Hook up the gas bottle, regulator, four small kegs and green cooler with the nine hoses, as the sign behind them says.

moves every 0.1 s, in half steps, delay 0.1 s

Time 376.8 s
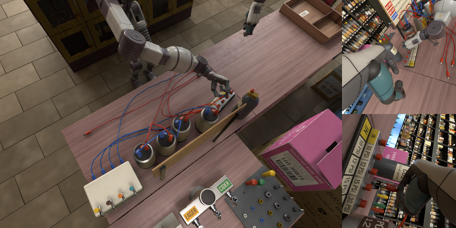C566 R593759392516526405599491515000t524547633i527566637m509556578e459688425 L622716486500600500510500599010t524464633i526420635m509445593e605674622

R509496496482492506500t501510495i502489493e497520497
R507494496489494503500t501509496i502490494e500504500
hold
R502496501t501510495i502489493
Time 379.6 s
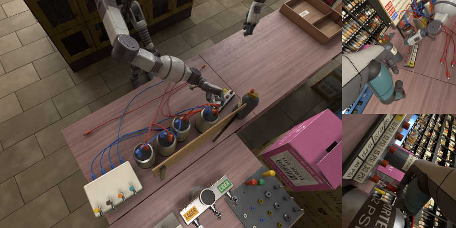C566 R585763377521511403598503521000t524547633i527566637m509556578e451694421 L622716486500600500510500599010t524464633i526420635m509445593e605674622

R496508507e504500501
R496508507e506500502
R497508510
R496508507
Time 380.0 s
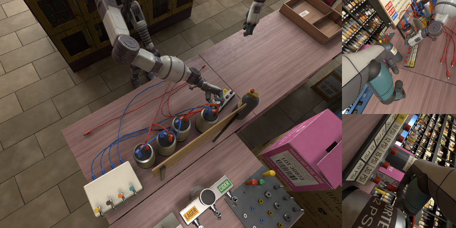C566 R584765379521511403598502521000t524547633i527566637m509556578e451695421 L622716486500600500510500599010t524464633i526420635m509445593e605674622

R497508503
R500508500
R500508500
R502510501
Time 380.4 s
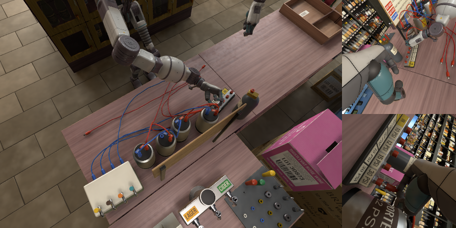C566 R584766380521511403598503521000t524547633i527566637m509556578e451695421 L622716486500600500510500599010t524464633i526420635m509445593e605674622

R500512500
R500516500t502512494i503487492
R501502498t502514493i503485491
R500500500t503515492i504484489
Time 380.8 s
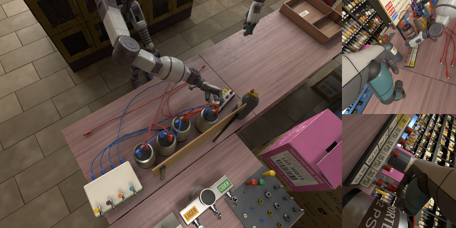C566 R584767380521511403598502521000t524547633i527566637m509556578e451697421 L622716486500600500510500599010t524464633i526420635m509445593e605674622

R498502499
hold
Rt502515492
hold
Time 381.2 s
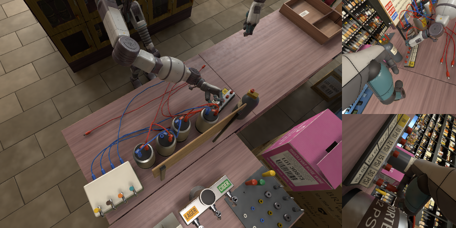C566 R584767380521511403598503521000t524547633i527566637m509556578e451696421 L622716486500600500510500599010t524464633i526420635m509445593e605674622

Rt503516491i504483488
Rt503518490i505481487
R498500499i505480486
R498498499
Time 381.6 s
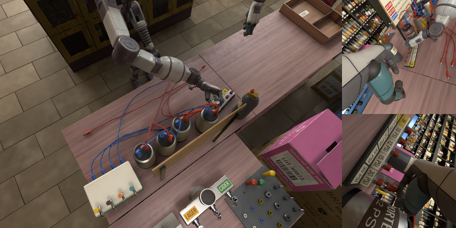C566 R584767380521511403598503521000t524548633i527566637m509556578e451696421 L622716486500600500510500599010t524464633i526420635m509445593e605674622

R500494500
R502492501t502516491i504482488
R500492500t502512494i503486491m500500499
Rt501508496i502490493
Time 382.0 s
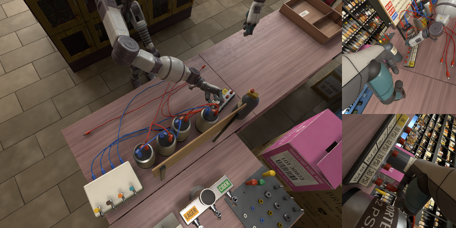C566 R584766380521511403598503521000t524548633i527566637m509556578e450696421 L622716486500600500510500599010t524464633i526420635m509445593e605674622

hold
Rm500500501
hold
R499502502
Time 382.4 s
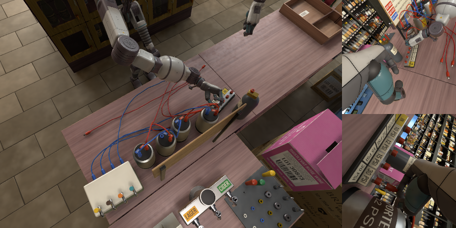C566 R584765380521511403598503521000t524547633i527566637m509556578e450695420 L622716486500600500510500599010t524464633i526420635m509445593e605674622

R497502503
R497504503
R497504503
R498508501
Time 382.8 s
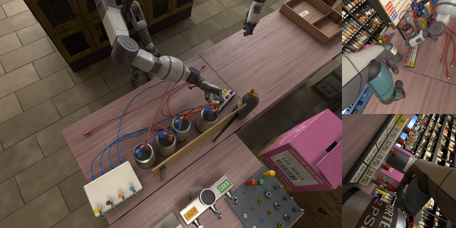C566 R583766380521511403598503521000t524547633i527566637m509556578e450696420 L622716486500600500510500599010t524464633i526420635m509445593e605674622

R500508500
R500510500
R502510501
R502512501
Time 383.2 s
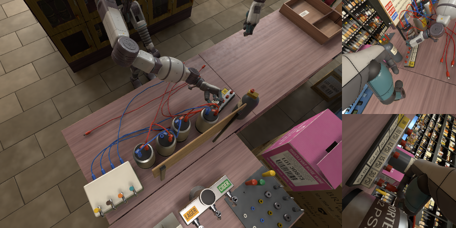C566 R583768380521511403598503521000t524547633i527566637m509556578e450697420 L622716486500600500510500599010t524464633i526420635m509445593e605674622

R502510499e507500504
R502508501e507498504
R502504501e504502501
R500504500
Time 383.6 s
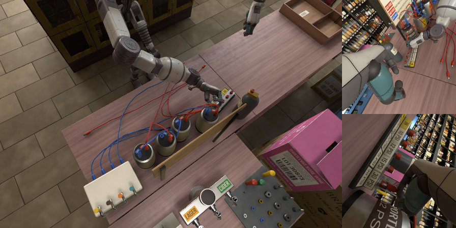C566 R584770380521511403598503521000t524547633i527566637m509556578e451698421 L622716486500600500510500599010t524464633i526420635m509445593e605673622

hold
Rt502511495i503488492
Rt501509496i502489493
Rt502511495i503488492
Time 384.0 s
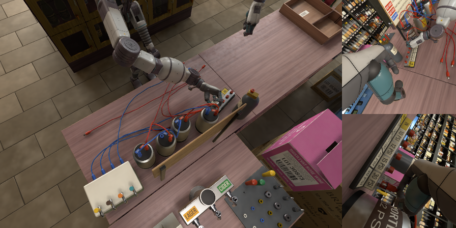C566 R584770380521511403598503521000t524547633i527566637m509556578e451698421 L622716486500600500510500599010t524464633i526420635m509445593e605674622

R500496500t502512494i503486491
R500490500t502514493i503484490
R501482498t502513493i503485490
R501478498t501509496i502489493m500500499
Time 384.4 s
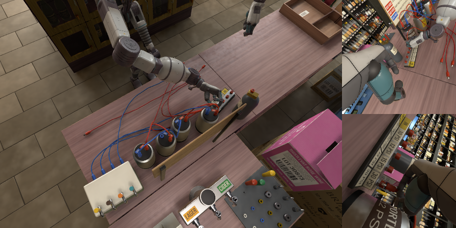C566 R584769380521511403598503521000t525548633i528566637m509556578e451698421 L622716486500600500510500599010t524464633i526420635m509445593e605674622

R500482500i501490493
R499488502
Rm500500501
hold
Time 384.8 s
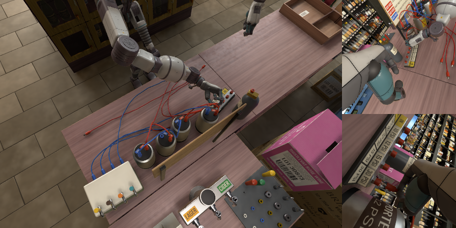C566 R584765380521511403598502521000t524548633i527566637m509556578e450695420 L622716486500600500510500599010t524464633i526420635m509445593e605674622

hold
hold
R501500498
R501500496
R502502494
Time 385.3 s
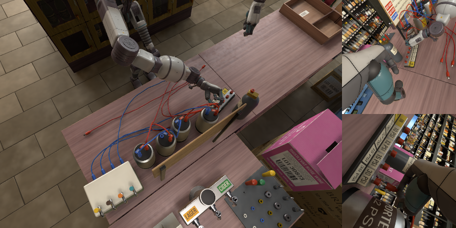C566 R584765380521511403598503521000t524548633i527566637m509556578e450696420 L622716486500600500510500599010t524464633i526420635m509445593e605674622

R503504490
R504506491e505498503
R504506493
R502506499
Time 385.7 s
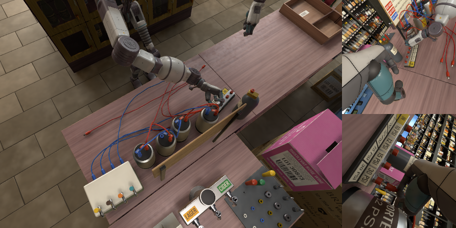C566 R585766378521511403598503521000t524548633i527566637m509556578e451696421 L622716486500600500510500599010t524464633i526420635m509445593e605674622

R500508500
R500506500
R501508498
R502512499
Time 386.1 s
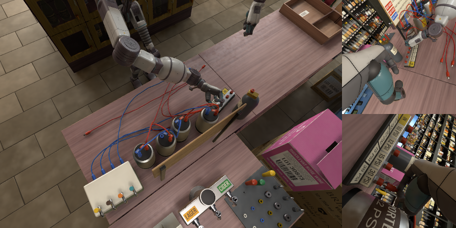C566 R585767378521511403598503521000t524548633i527566637m509556578e451697421 L622716486500600500510500599010t524464633i526420635m509445593e605673622

R502514501t502511495i503487492
R501516502t502513494i503485491
R502516501t502514493i503483489
R498500499t503516491i504481487
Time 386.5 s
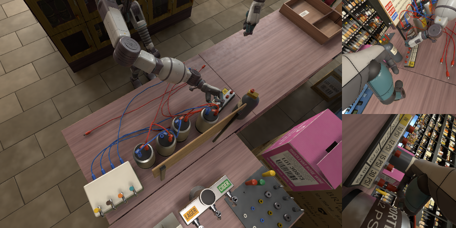C566 R585768378521511403598502521000t524548633i528567637m509556578e452698421 L622716486500600500510500599010t524464633i526420635m509445593e605673622

hold
hold
hold
hold
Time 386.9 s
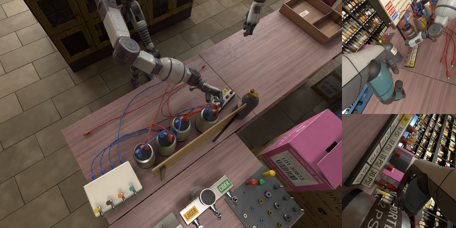C566 R585768378521511403598503521000t524548633i528566637m509556578e451698421 L622716486500600500510500599010t524464633i526420635m509445593e605674622

hold
Rt502512494i503485490m500500499
R499502502t501508496i502489493
R498504506
R500508508
R498518508t501510495i501487492m500500501
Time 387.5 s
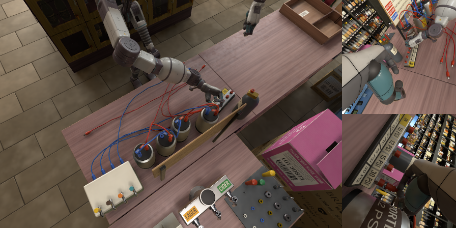C566 R585768379521511403598502521000t525548633i529566637m509556578e451698421 L622716486500600500510500599010t524464633i526420635m509445593e605673622

R499526504t501512494i501486490
R498534501t501514493i501484489
R498540499t501516491i500483488e507518504
R498544499t504517490i503481486
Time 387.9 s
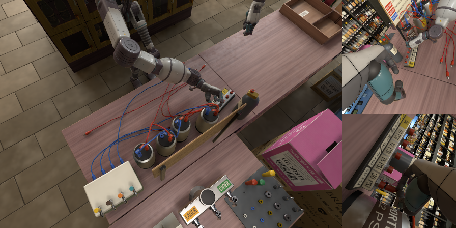C566 R585769380521510403598502521000t524548633i529566637m509556578e452700421 L622716486500600499510500599010t524464633i526420635m509445593e605673622

R502540501t505519489
R502540499i504480486
R502534499
R501524498
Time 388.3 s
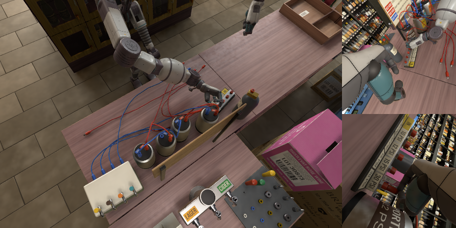C566 R585771380521510403598502521000t520547633i527566637m509556578e452702422 L621715487501600499510501599010t524464633i526420635m509445593e605673622

R501514498
R501502498
R500498500
R500498500
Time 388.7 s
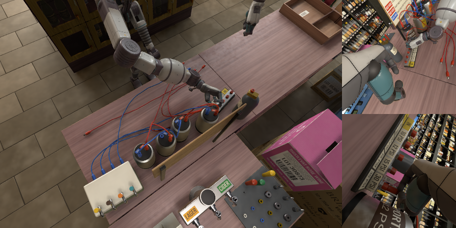C566 R585771380521511403598502521000t519548633i528565637m509556578e452701421 L622716486500600500510500599010t524464633i526420635m509445593e605674622

hold
hold
Rt507517490i504483487m500499501
R499500504t506506496i501496494m500499506e504492501
R498498506t505494499i499510498m500498510
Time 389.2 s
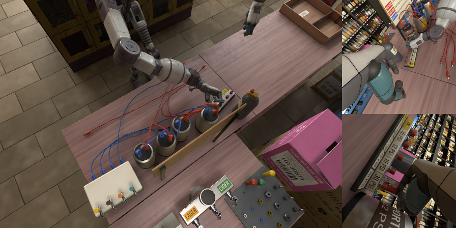C566 R585771380521511403598502521000t519547633i528565636m509556579e451700421 L622716486500600500510500599010t524464633i526420635m509445593e605674622

R497498512t505489500i498514499m500499507
R496500524t503489501i498514501
R493498533t502492501i499507501m500500503
R489488549t500498500m500500505e498484499
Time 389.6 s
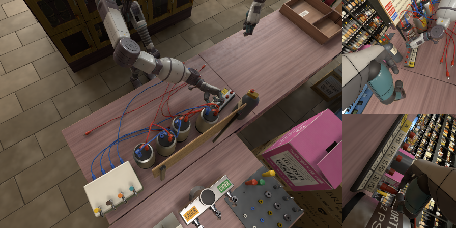C566 R584771382521511403598503521008t524538633i526578635m509554588e451700421 L622716486500600500510500599010t524464633i526420635m509445593e605674622

R484478562e498476499
R483470572t499501500i500499500e500476500
R481472574t500501500e497480497
R485474564e502482501
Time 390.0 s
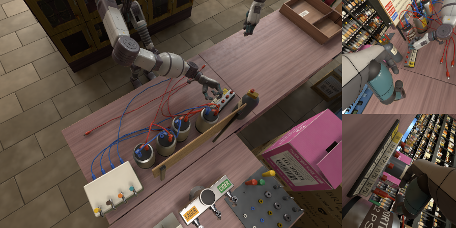C566 R581767395521511403598503522011t524536633i526580635m509554592e451696421 L622716486500600500510500599010t524464633i526420635m509445593e605673622

R489482549e502488501
R497486526e502492501
Re502500501
R500498500
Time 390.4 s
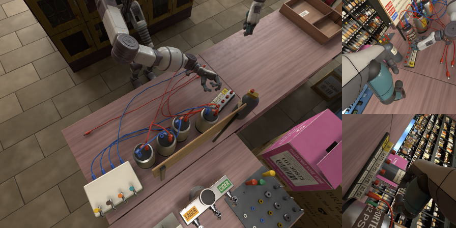C566 R579763405521511403598503522010t524537633i526580635m509554592e450693421 L622716486500600500510500599010t524464633i526420635m509445593e605674622

hold
hold
hold
R499492504502502499500
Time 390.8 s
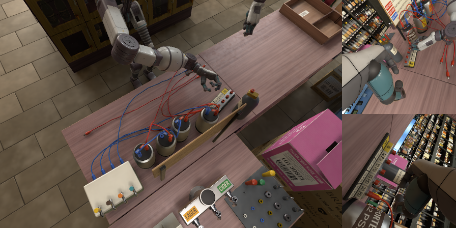C566 R579763405521511403598503521010t524537633i526580635m509554592e451693421 L622716486500600500510500599010t524464633i526420635m509445593e605673622

R496482507507504498500
R490466514515506498500
R486452521522508495500e481470493
R483436526529512493500e481458495
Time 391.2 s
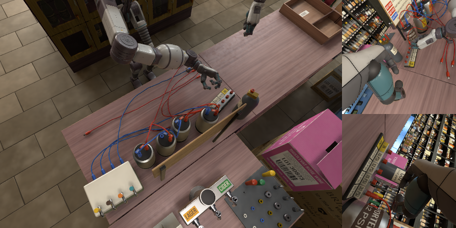C566 R578758407518518403598500518010t524537633i526580635m509554592e449691420 L622716486500600500510500599010t524464633i526420635m509445593e605673622

R478426529533514494500e475454493
R478418529533514494500e471456492
R477426533534514495500e476460496
R478424529535516493500e478458498
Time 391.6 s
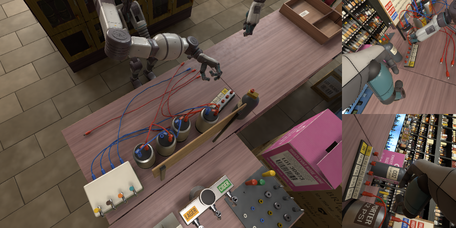C566 R573744414511539409599491508010t524537633i526580635m509554592e444682419 L622716486500600500510500599010t524464633i526420635m509445593e605674622

R477430531535516493500
R470456536535516493500
R467474541535516493500
R463500546534514495500e481508493
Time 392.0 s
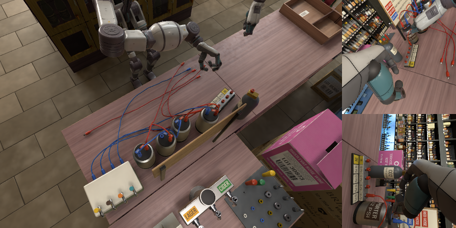C566 R567733422505560420599485494010t524537633i526580635m509554592e438676418 L622716486500600500510500599010t524464633i526420635m509445593e605673622

R461520548533514494500e483514494 Le500502500
R460532551533516494500e484526492
R459528553535516493500e480530491
R455540554536514495500e476538490
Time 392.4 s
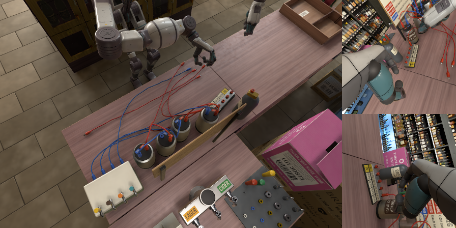C566 R559737433501578437596483480010t524537633i526580635m509554592e434679416 L622715486500600499510500599010t524464633i526420635m509445593e605673622

R455536552534514495500e477536492
R457528555533516492500e473530491
R452532556535516493500
R454526556535514493500
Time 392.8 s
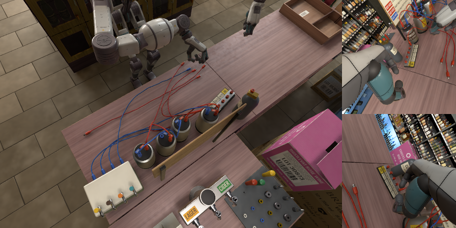C566 R549745446500591458593484466010t524537633i526580635m509554592e429687414 L622716486500600500510500599010t524464633i526420635m509445593e605673622

R452530556534514495500
R452528556534514495500e465538493
R452528556534514495500e464536495
R452530556534514495500e462540496
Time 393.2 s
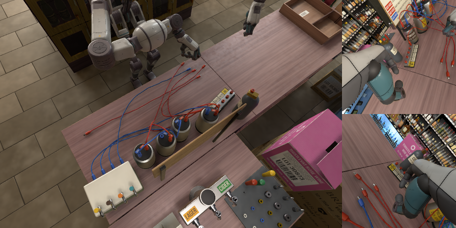C566 R540751459502598482588489453010t524537633i526580635m509554592e422696413 L622716486500600500510500599010t524464633i526420635m509445593e605673622

R455530554534514495500e459546498
R458538549531512494500e461548500
R465548540526510496500
R476562529519506497500
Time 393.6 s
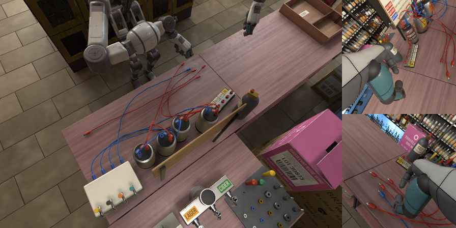C566 R530760472507600506582498443010t524537633i526580635m509554592e412707413 L622716486500600500510500599010t524464633i526420635m509445593e605674622

R487570517511504499500
R494574507504502499500e490544508
R499566502
R500548500
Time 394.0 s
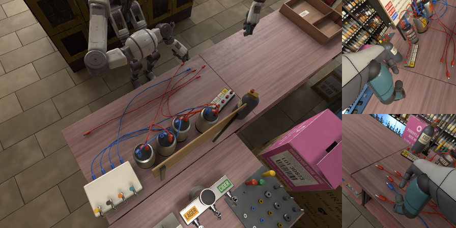C566 R528773474508599511581500441010t524537633i526580635m509554592e410716414 L622716486500600500510500599010t524464633i526420635m509445593e605673622

R499532502
R500512500500500500500
R500504500
hold
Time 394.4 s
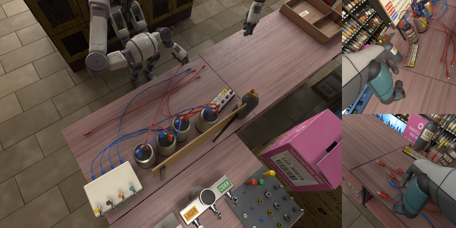C566 R528779474508599511581500441010t524537633i526580635m509554592e409720415 L622716486500600500510500599010t524464633i526420635m509445593e605673622

hold
R500506500
R501516502
R500530506
R500540506500502500500e503522505
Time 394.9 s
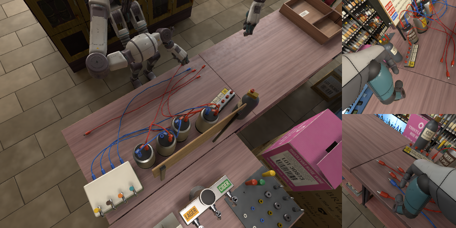C566 R529782475508599511581500441010t524537633i526580635m509554592e409722415 L622716486500600500510500599010t524464633i526420635m509445593e605673622

R500550508e501526504
R500552508e498530506
R500546506501500498500e498528508
R501538504
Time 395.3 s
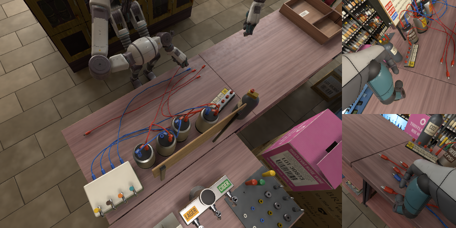C566 R528791476508599511581500441010t524537633i526580635m509554592e410727416 L622716486500600500510500599010t524464633i526420635m509445593e605673622

R499530502
R500522500
R500514500
R500508500
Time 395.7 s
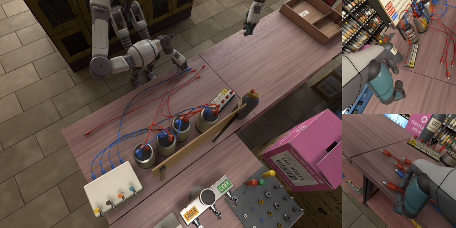C566 R529797477508599511581500441010t524537633i526580635m509554592e409731418 L622716486500600500510500599010t524464633i526420635m509445593e605673622

hold
R500502500
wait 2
Ri500498500
Rt500504500i501495500
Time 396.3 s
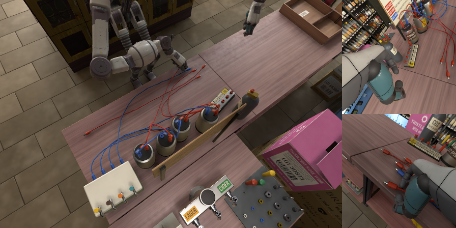C566 R529798477509599511581500441010t524537633i526580635m509554592e409732418 L622716486500600500510500599010t524464633i526420635m509445593e605673622

hold
Rt500504500i501495500
Ri500495500
Rt500502500i500495500
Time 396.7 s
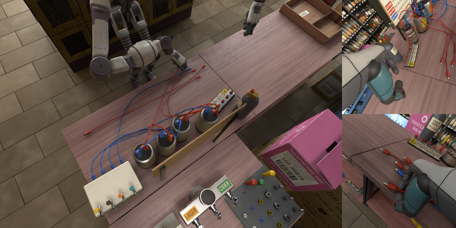C566 R529798477509599511581500441003t524541633i527574635m509554592e409732418 L622716486500600500510500599010t524464633i526420635m509445593e605673622

Rt500503500i501495500
Rt500504500i501495500
Rt500504500i501495500
Rt500504500i501495499
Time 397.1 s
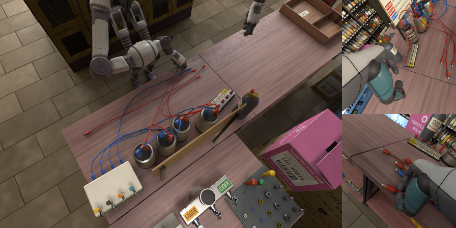C566 R529798477509599511581500441000t525544633i528568636m509554592e409732418 L622716486500600500510500599010t524464633i526420635m509445593e605673622

Rt500505499i500498499
Rt500501499
Rt500506496i501493496m500500499
Rt501509495i502489494m500499496
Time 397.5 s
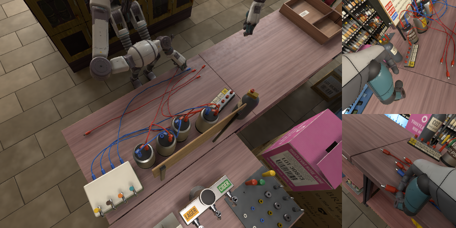C566 R529798477509599511581500441000t525545634i528567636m509554592e409732418 L622716486500600500510500599010t524464633i526420635m509445593e605673622

hold
R500498500m500500496
R500494500t500509496m500500496
R500484500502502501500m500500496
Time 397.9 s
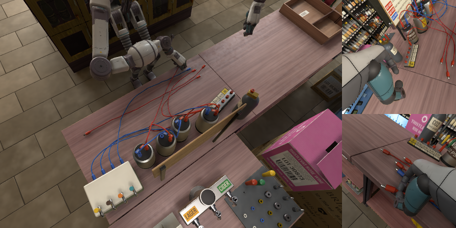C566 R529797477509599511581500441000t525546633i528565635m509554587e409731418 L622716486500600500510500599010t524464633i526420635m509445593e605673622

R498474499m500500496
R497460497t501510496i502491495m500500496e502472492
R496448493t501510495i502490494m500500496e501462490
R496444491t501512494i502488493m500501497e498464491
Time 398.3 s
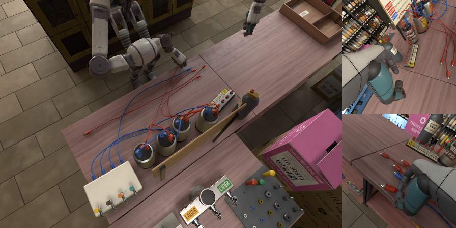C566 R528791476509599512580500440000t525546633i529565635m509554582e409729417 L622716486500600500510500599010t524464633i526420635m509445593e605674622

R494448492499500502500t500512494m500501498e496466491
R495460495t500513494i502488493m500502498
R497472495t501513493
R499488498i503487492
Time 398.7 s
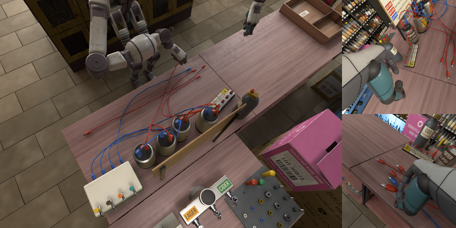C566 R527781475508599512580501440000t525547633i528565635m509556579e408721415 L622716486500600500510500599010t524464633i526420635m509445593e605673622

Rt501514493
Ri503486492
Rt501515492
R500498500i503486491
R505490497496498499500t501516492i503485491
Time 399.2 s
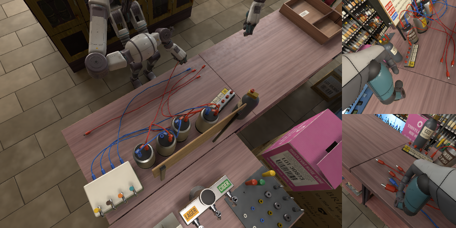C566 R527780475508599512580501440000t525547633i528564635m509556579e408721415 L622716486500600500510500599010t524464633i526420635m509445593e605673622

R511478490492496500500t501516491i503485490
R521460483485494502500
R531442475478492505500t501517491i503484490e545444493
R541424469471490507500i503484489e558428492
